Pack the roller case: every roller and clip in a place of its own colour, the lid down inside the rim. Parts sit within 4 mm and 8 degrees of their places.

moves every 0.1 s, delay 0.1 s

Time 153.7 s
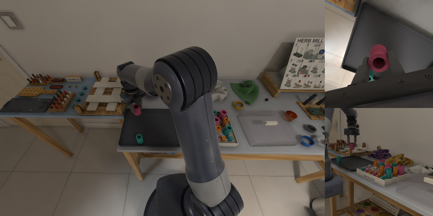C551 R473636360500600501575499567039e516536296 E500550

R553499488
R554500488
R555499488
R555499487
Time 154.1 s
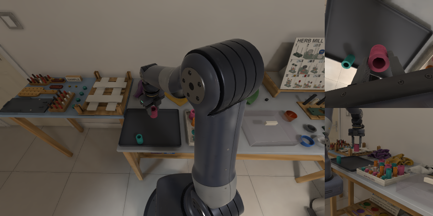C551 R496636355499600500575500567039e527530289 E500550

R555500487
R554500488
R553499488
R555499488
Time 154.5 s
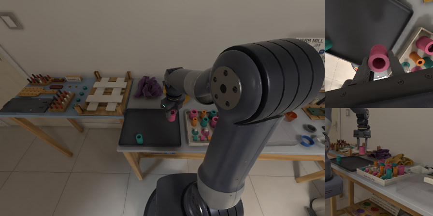C551 R519636350499600501575500567039e535527281 E500550

R554500488
R553501489
R554502488
R551503489
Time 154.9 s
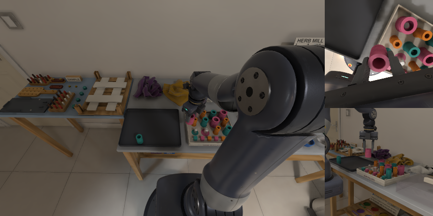C551 R542636345499600501575500567039e541526276 E500550

R546505490
R534505493
R521505496500500500500
R510503499
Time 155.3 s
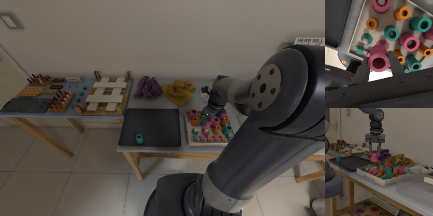C551 R559638341500600501575500566039e544526277 E500550

R503501500
hold
hold
hold
hold
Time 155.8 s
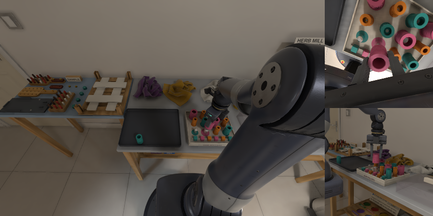C551 R561639341499600501575500567039e544526277 E500550

R499500500
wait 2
R500500500
hold
R500501500
R501508500
